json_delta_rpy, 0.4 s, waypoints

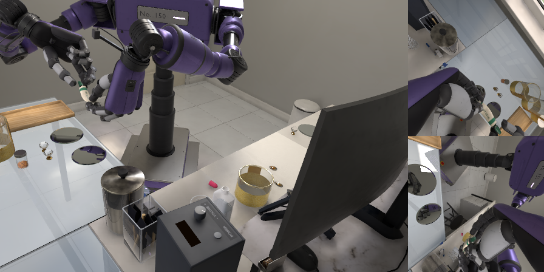R 734 -226 317, 64 60 -48, -76 58 -30, 28, tips 26 55 217, 42 109 219, 11 109 219, -17 70 115, -37 69 104. L 817 -141 282, -51 -69 -51, -54 -20 82, 0, tips 26 -69 217, 42 -93 219, 11 -93 219, -18 -75 98, -39 -73 89. Camera 1797 235 806, -85 3 -53, -4 99 11

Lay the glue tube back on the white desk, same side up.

{"right": {"position": {"x": -0.2, "y": -0.2, "z": -2.8}, "rotation": {"roll": 24.3, "pitch": 26.5, "yaw": -13.6}, "thumb": {"thumb_x": -0.4, "thumb_y": -0.6, "thumb_z": 0.8}, "index": {"index_x": -0.3, "index_y": 0.7, "index_z": 0.4}, "middle": {"middle_x": 0.0, "middle_y": -0.1, "middle_z": 0.0}, "ring": {"ring_x": -0.1, "ring_y": 0.0, "ring_z": 0.0}, "little": {"little_x": 0.5, "little_y": 0.2, "little_z": 0.0}}, "left": {"position": {"x": 0.1, "y": 0.1, "z": 0.0}, "rotation": {"roll": -0.1, "pitch": 0.1, "yaw": 0.0}, "thumb": {"thumb_x": 2.8, "thumb_y": -22.8, "thumb_z": -8.1}, "index": {"index_x": -2.4, "index_y": 8.8, "index_z": -3.8}, "middle": {"middle_x": -0.7, "middle_y": 8.2, "middle_z": -3.6}, "ring": {"ring_x": -0.7, "ring_y": 0.0, "ring_z": 0.2}, "little": {"little_x": 1.2, "little_y": 0.7, "little_z": -0.3}}}
